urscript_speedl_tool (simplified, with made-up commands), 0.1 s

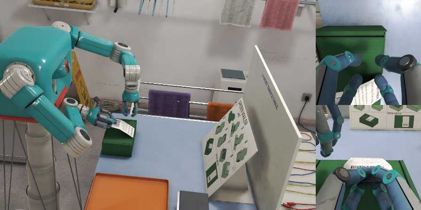R -120 964 1519, 96 26 -6, -22 67 -71, 1, tips 0 -7 122, 6 0 124, 0 7 123, -7 0 123. L -51 955 1603, 0 100 2, 74 -1 67, 30, tips 0 22 123, 22 0 123, 0 -21 123, -21 0 123. Base. Camera 1087, 4 49 87, 100 -9 0

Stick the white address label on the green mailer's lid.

right: speedl(in_tool([0.001, 0.005, -0.003, 0.00, 0.00, 0.00]), a=5)
right: rq_move(255)
right: set_thumb([0.000, 0.000, 0.000])
right: set_index([0.000, 0.000, 0.000])
right: set_middle([-0.005, 0.010, 0.000])
right: set_ring([0.000, 0.000, 0.000])
left: speedl(in_tool([-0.004, 0.000, -0.003, 0.00, 0.00, 0.00]), a=5)
left: rq_move(195)
left: set_thumb([0.000, 0.000, 0.000])
left: set_index([0.000, 0.000, 0.000])
left: set_middle([0.000, 0.000, 0.000])
left: set_ring([0.000, 0.000, 0.000])
set_base([0.000, 0.000, 0.00])
